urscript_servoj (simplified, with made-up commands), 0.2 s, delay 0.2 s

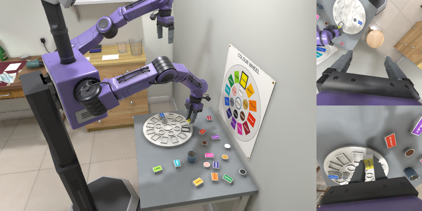R joints 110 14 20 66 131 73 -9, 567 -253 73, -22 -1 -98, 4 -100 0, 27. L joints 123 -12 61 20 8 -141 86, 587 22 468, 0 0 -100, 0 100 0, 94. Torso joints 839. Base. Camera -88 -954 864, 43 69 -59, 84 -55 -3
right: servoj([1.9141, 0.2462, 0.3458, 1.1481, 2.2950, 1.2681, -0.1543])
right: rq_move(181)
left: servoj([2.1491, -0.2037, 1.0720, 0.3482, 0.1461, -2.4617, 1.4941])
left: rq_move(0)
set_torso([0.839])
set_base([0.000, 0.000, 0.0000])

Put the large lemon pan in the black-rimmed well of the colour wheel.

right: servoj([1.9710, 0.2883, 0.2951, 1.2587, 2.4175, 1.1658, 0.1664])
right: rq_move(189)
left: servoj([2.1477, -0.2075, 1.0722, 0.3413, 0.1487, -2.4671, 1.4961])
set_base([0.000, 0.000, -0.0001])
